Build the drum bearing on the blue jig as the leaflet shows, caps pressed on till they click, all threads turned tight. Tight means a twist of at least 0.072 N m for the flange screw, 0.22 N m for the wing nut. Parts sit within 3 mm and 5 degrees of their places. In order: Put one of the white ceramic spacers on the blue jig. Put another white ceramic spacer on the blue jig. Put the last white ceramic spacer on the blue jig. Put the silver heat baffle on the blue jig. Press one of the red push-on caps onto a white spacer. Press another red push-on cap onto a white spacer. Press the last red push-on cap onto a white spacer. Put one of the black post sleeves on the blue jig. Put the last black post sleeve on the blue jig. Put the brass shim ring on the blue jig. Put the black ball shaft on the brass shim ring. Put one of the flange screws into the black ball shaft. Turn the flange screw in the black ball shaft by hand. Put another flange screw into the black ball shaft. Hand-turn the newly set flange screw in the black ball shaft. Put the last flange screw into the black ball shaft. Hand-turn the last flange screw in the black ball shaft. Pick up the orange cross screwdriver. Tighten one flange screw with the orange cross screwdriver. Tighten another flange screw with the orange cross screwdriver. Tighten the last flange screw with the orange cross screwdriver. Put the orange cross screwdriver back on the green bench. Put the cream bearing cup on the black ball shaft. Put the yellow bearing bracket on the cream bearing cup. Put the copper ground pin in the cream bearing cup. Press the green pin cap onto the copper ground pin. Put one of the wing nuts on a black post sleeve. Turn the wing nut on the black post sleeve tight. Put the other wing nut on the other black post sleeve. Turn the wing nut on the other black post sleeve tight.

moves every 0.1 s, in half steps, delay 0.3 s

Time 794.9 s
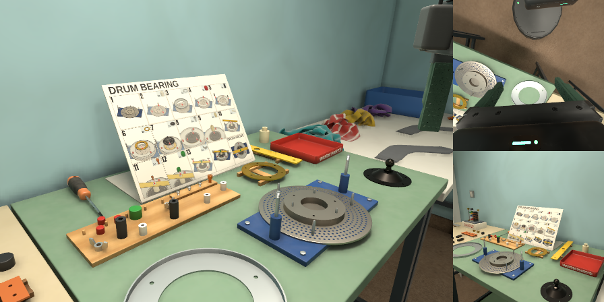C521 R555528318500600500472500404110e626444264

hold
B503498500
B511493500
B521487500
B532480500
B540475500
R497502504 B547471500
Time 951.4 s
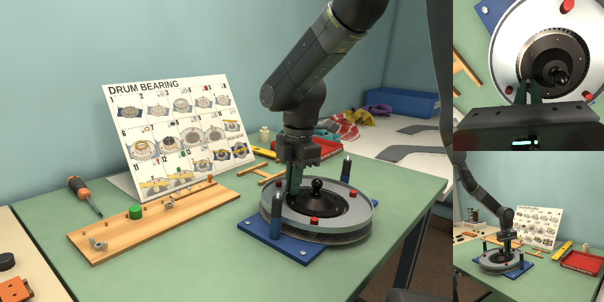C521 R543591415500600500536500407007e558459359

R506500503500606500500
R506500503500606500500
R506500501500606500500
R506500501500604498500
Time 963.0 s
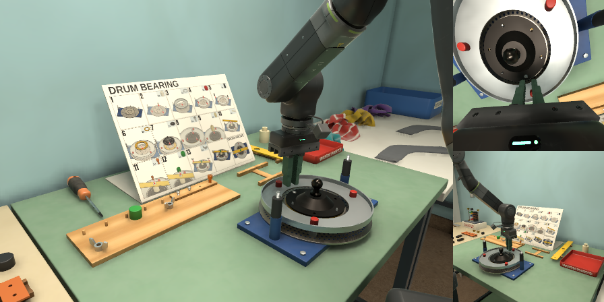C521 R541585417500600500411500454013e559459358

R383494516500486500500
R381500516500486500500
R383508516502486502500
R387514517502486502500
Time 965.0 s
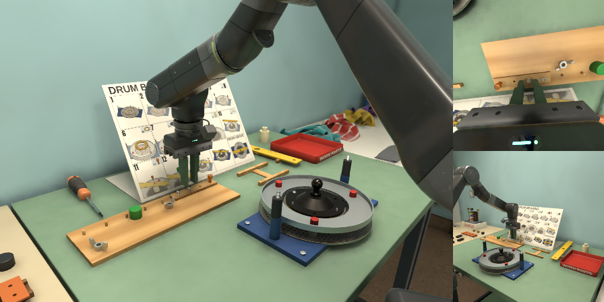C521 R481592427500600500426500433018e527481365

hold
hold
hold
hold
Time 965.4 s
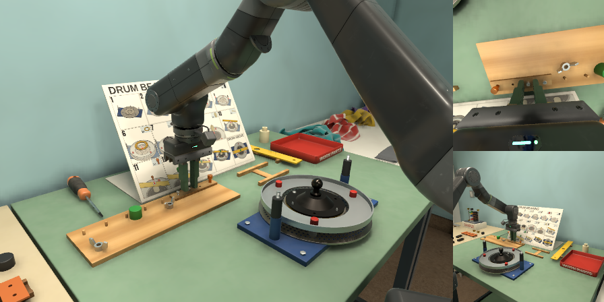C521 R481595427500600500426500433009e525482366

R502494498
R502478498500498500500
R509462494500492500500
R532458482500466500500
R559462471500436500500
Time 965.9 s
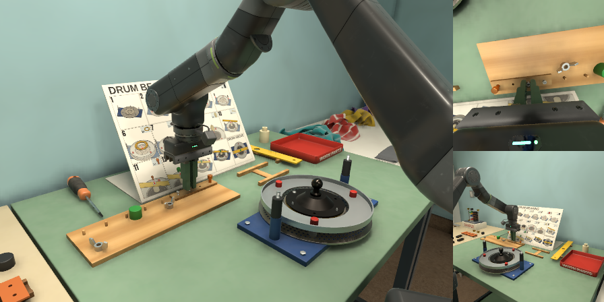C521 R481594427500600500426500433007e526482366

R579466460500414500500
R590472454500400500500
R593476453500394500500
R593480453500394498500
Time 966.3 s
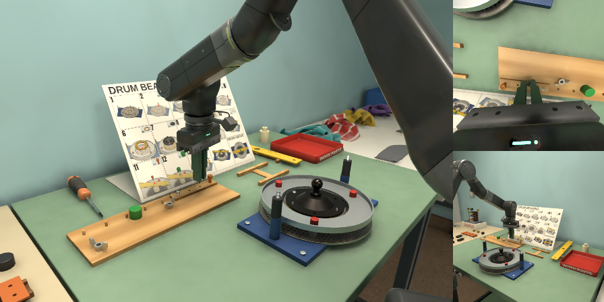C521 R490586422500600500453500412007e532474362

R595482453500394498500
R595484453498394500500
R593488453498394500500
R593492453500394498500
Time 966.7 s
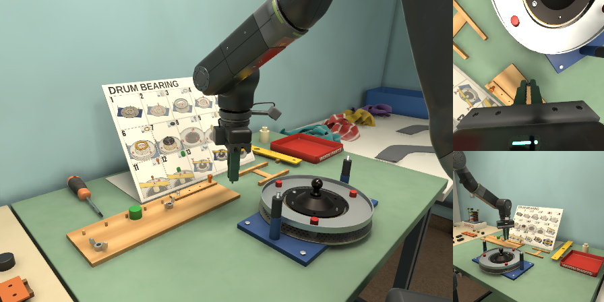C521 R510582412500600501530501405007e545462354

R593494453502394498500
R593500453500394500500
R588508458500402500500
R575516461500414500500
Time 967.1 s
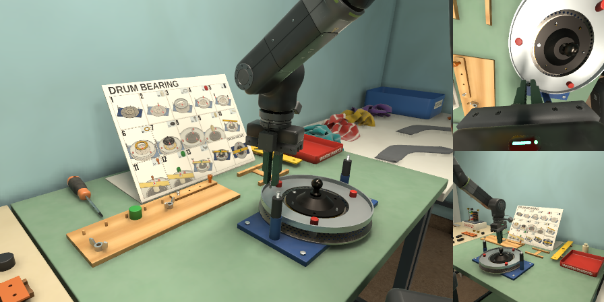C521 R531579402500600500590500456007e557454346

R550522473500440498500
R529528485500466498500
R512524492498484500500
R503516496500496500500
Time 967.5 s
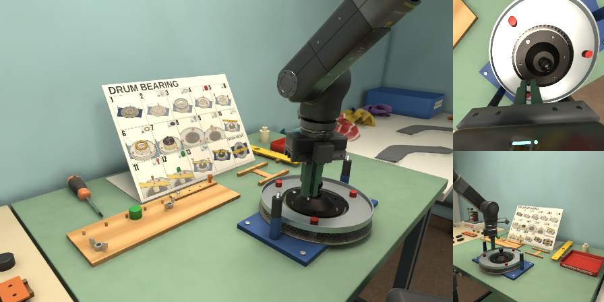C521 R548582394499600500597501523007e566450340

R500508498
hold
hold
hold
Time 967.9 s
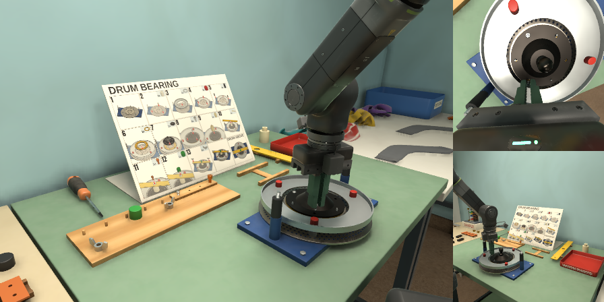C521 R551587392500600500594500533007e565451343

hold
hold
R498500500
hold
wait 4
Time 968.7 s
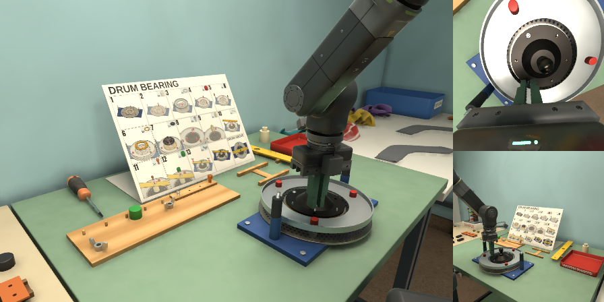C521 R550587393500600500594500533007e565451343

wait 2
R500502498
R500504498
R500508498
R500508498
R500508498
R500508498
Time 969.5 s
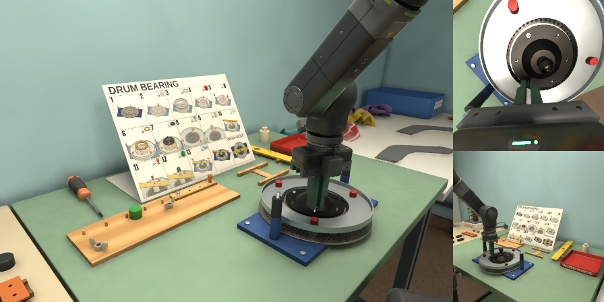C521 R550588393500600500594500533007e565451344

R500510500
hold
R500500498
hold
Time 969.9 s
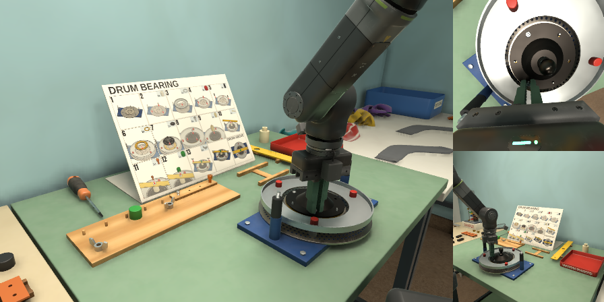C521 R550590393500600500594500533008e563452345

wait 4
R500498498500508500500
R500500498500548500500
R500500498500592500500
R500500498500612500500
R500500498500616500500
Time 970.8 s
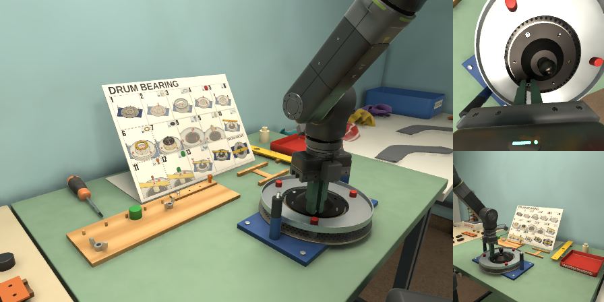C521 R550590393500600500595500530007e563453346

R500500498500616500500
R500500498500616500500
R500500498500616500500
R500500498500616500500
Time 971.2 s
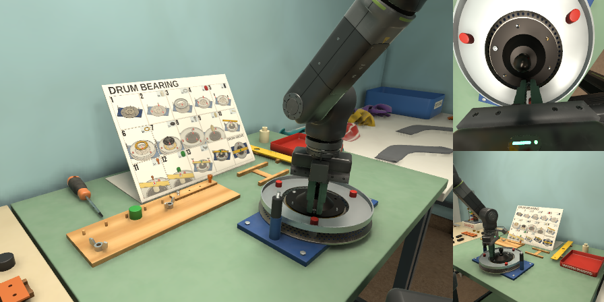C521 R550590393500600500589500455007e563453346

R500500498500618500500
R500500498498618500500
R500500498500616500500
R500500498500616500500
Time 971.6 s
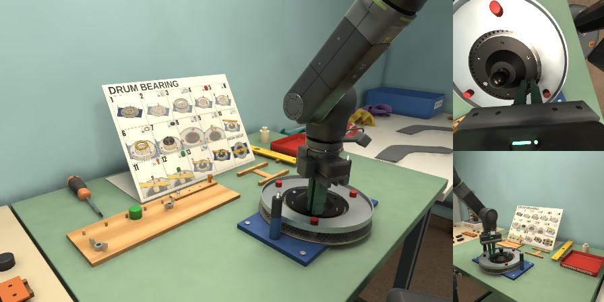C521 R550590393500600501522501402007e563453346

R500500498500616500500
R500500498500616500500
R500500498500616500500
R500500498500616500500
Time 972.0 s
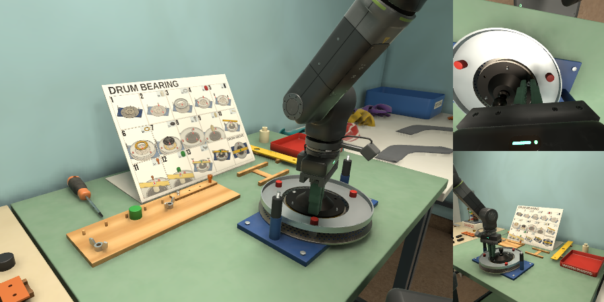C521 R550590393500600500438500421007e563453346

R500500498500616500500
R500500498500616500500
R500500498500616500500
R500500498500616500500
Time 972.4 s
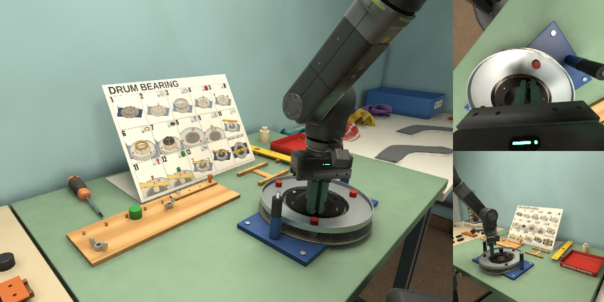C521 R550590393500600500400500498007e563453346

R500500498500616500500
R500500498500616500500
R500500500500618500500
R500500498500618500500
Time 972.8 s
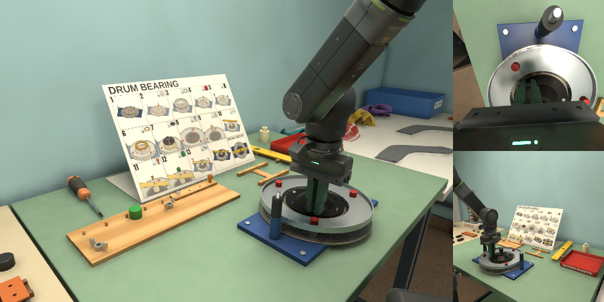C521 R550590393500600500435500576007e563453346

R500500498500616500500
R500500498500608500510
R500500498500568498505
hold
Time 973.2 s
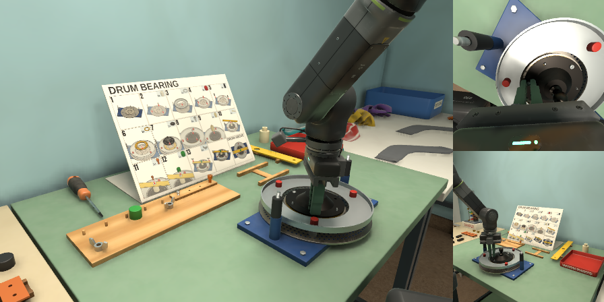C521 R550590393500600500518500598007e563453346

R500500498500504500500
hold
hold
R502500500500492500500
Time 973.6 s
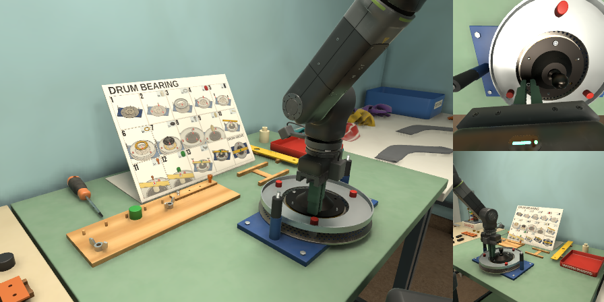C521 R550590393500600500564500577007e563453346

R502498502500450500500
R500494502500406500500
R498494502500386500500
R500498498500382500500
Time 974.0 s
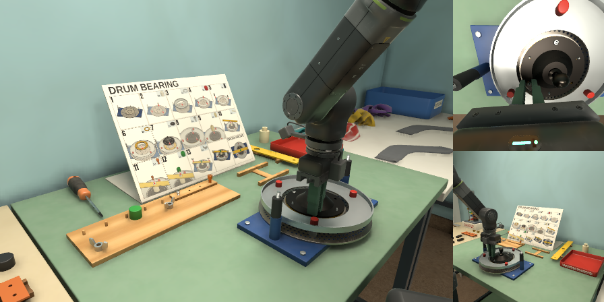C521 R550590392500600500563500578012e563453346

R500500498500384500500
R500498498500384500500
R500498498500384500500
R500500498500384500500
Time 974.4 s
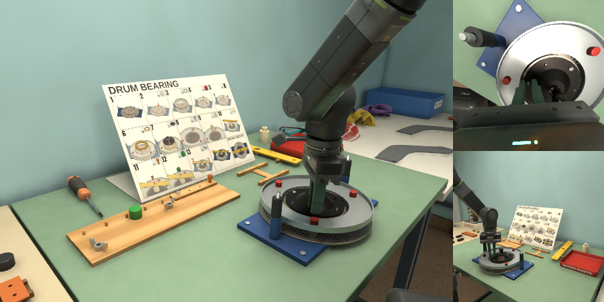C521 R550590393500600500489500599012e563452345

R500500498500384500500
R500498498500382500500
R500498498500382500500
R500500498500384500500
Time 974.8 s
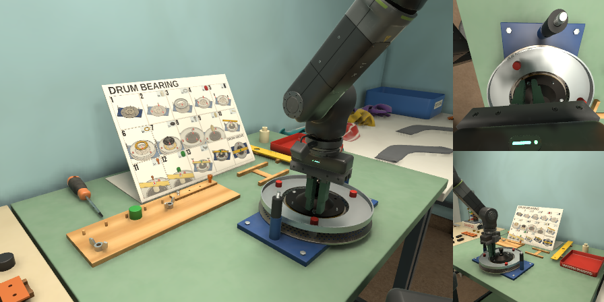C521 R550590393500600500417500555012e563452345

R500500500500384500500
R500498500500384500500
R500498498500384500500
R500500498500384500500
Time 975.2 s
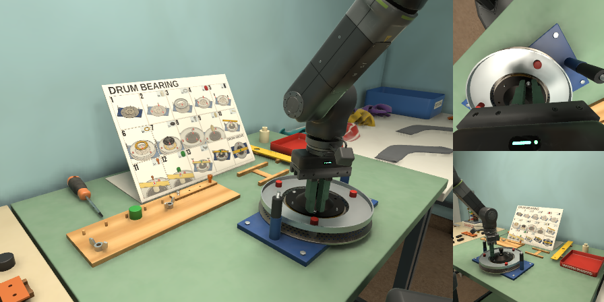C521 R550590393500600500405500470012e563452345

R500500498500384500500
R500498498500384500500
R500498498500384500500
R500500498500382500500
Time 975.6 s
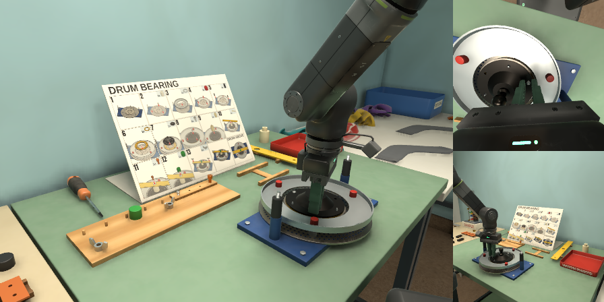C521 R550590393500600500463500407012e564452345

R500502498502382500500
R500502498502384500500
R500500498500384500500
R500500498500384500500
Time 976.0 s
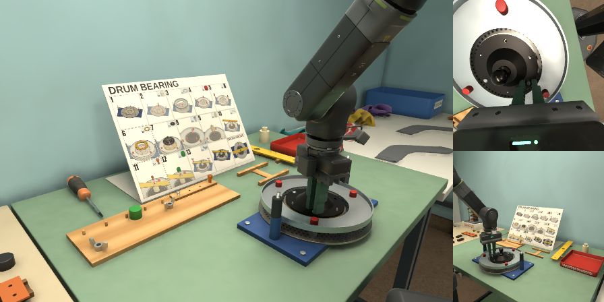C521 R550589393500600500549500413012e563452346

R500500498500384500500
R500500498500392500487
R500500500500432500500
hold
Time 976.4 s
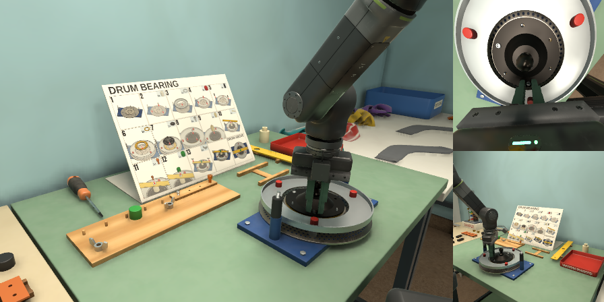C521 R550590393500600500598500482012e563452346

hold
hold
hold
hold
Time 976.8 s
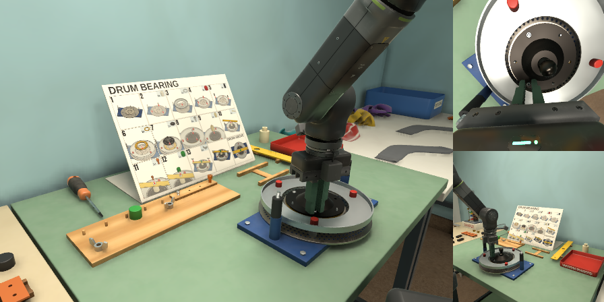C521 R550590393500600500594500534012e563453346

hold
R500498498502548500500
R500498498502596500500
R500498498500612500500
R500498498500614500500
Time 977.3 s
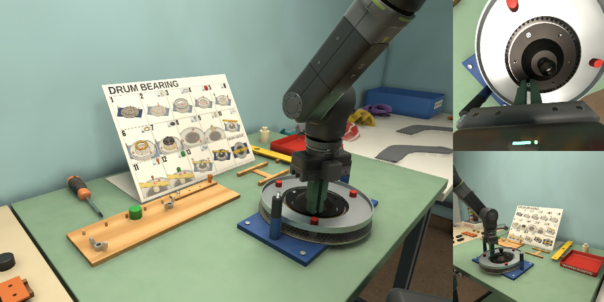C521 R550590393500600500596500529006e563453346

R500498498500614500500
R500498498500614500500
R500498498500614500500
R500498498500614500500
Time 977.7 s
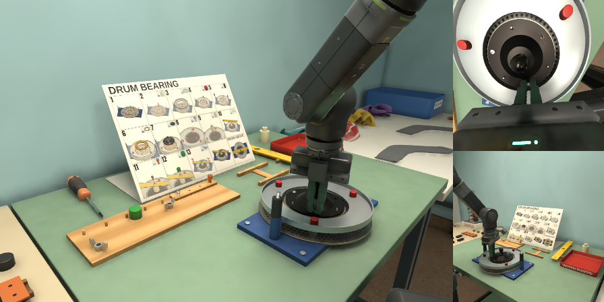C521 R551590393500600500585500447006e563453346

R500498498500614500500
R500498498500614500500
R500498500500614500500
R500498500500614500500
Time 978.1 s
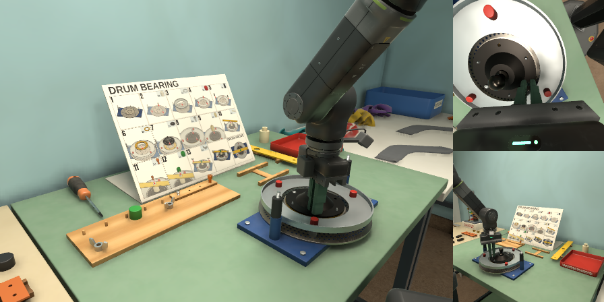C521 R551590393500600500515500401006e563453346

R500498500500616500500
R500498500500616500500
R500498500502614500500
R500498500502614500500
